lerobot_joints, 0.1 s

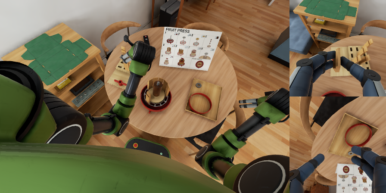R joints 30 7 125 -12 -90 -139, 491 -440 1000, 30 12 -95, -38 93 0, 55, tips 0 -36 145, 12 36 147, -12 35 147. L joints -15 11 127 146 90 -31, 538 265 1084, 14 69 -71, 98 -22 -3, 5, tips 0 10 144, 12 -10 145, -12 -13 146. Torso joints 635. Base. Camera 92 17 1619, 41 12 -91, 29 -96 0
{"right_j1.pos": 29.8, "right_j2.pos": 7.2, "right_j3.pos": 125.1, "right_j4.pos": -11.5, "right_j5.pos": -90.0, "right_j6.pos": -139.4, "right_grip.pos": 43, "right_thumb_x.pos": 0.0, "right_thumb_y.pos": -36.2, "right_thumb_z.pos": 145.1, "right_index_x.pos": 11.5, "right_index_y.pos": 35.8, "right_index_z.pos": 146.9, "right_middle_x.pos": -11.5, "right_middle_y.pos": 35.4, "right_middle_z.pos": 146.8, "left_j1.pos": -14.9, "left_j2.pos": 11.3, "left_j3.pos": 126.6, "left_j4.pos": 145.6, "left_j5.pos": 90.4, "left_j6.pos": -31.1, "left_grip.pos": 4, "left_thumb_x.pos": 0.0, "left_thumb_y.pos": 10.3, "left_thumb_z.pos": 144.0, "left_index_x.pos": 11.5, "left_index_y.pos": -9.9, "left_index_z.pos": 145.1, "left_middle_x.pos": -11.5, "left_middle_y.pos": -13.5, "left_middle_z.pos": 146.2, "t1.pos": 635.1, "forward.pos": 0.0, "left.pos": 0.0, "turn_left.pos": 0.0}

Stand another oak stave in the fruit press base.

{"right_j1.pos": 29.8, "right_j2.pos": 7.2, "right_j3.pos": 125.1, "right_j4.pos": -11.5, "right_j5.pos": -90.0, "right_j6.pos": -139.4, "right_grip.pos": 44, "right_thumb_x.pos": 0.0, "right_thumb_y.pos": -36.9, "right_thumb_z.pos": 145.1, "right_index_x.pos": 11.5, "right_index_y.pos": 35.7, "right_index_z.pos": 147.0, "right_middle_x.pos": -11.5, "right_middle_y.pos": 35.3, "right_middle_z.pos": 146.9, "left_j1.pos": -22.3, "left_j2.pos": 3.2, "left_j3.pos": 134.1, "left_j4.pos": 139.8, "left_j5.pos": 94.3, "left_j6.pos": -26.9, "left_grip.pos": 0, "left_thumb_x.pos": 0.0, "left_thumb_y.pos": -11.8, "left_thumb_z.pos": 132.0, "left_index_x.pos": 11.5, "left_index_y.pos": 7.2, "left_index_z.pos": 137.0, "left_middle_x.pos": -11.5, "left_middle_y.pos": 9.4, "left_middle_z.pos": 135.2, "t1.pos": 635.1, "forward.pos": -0.2, "left.pos": -0.1, "turn_left.pos": 0.0}
